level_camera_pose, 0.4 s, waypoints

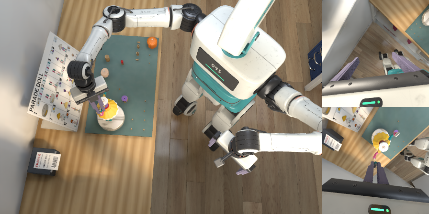R -229 1106 382, 11 97 -19, 89 -1 46, 12. L 258 1033 172, 0 100 0, -69 0 73, 128. Base. Camera 1436, 2 94 33, 100 -2 0
R443777345511597481589499546012 L565758293500600500431500573128 B500500500

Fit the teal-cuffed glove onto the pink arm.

R441780344510597480589500545001
